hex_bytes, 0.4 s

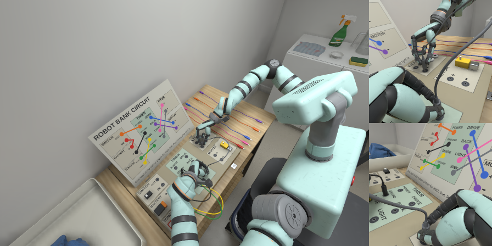R 25 663 426, -10 73 -68, -99 0 15, 0, tips 13 31 104, 13 49 105, 5 37 59. L 33 663 289, 59 79 16, 24 2 -97, 0, tips 14 -31 104, 14 -49 105, 6 -38 52. Base. Camera 1568, -7 77 64, 100 9 0

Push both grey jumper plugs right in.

7D7813832A3A7F45A5FFF8008008008008008008018027DC7E97FE8125CF803ACBFFF800800800800800800800800800800800800
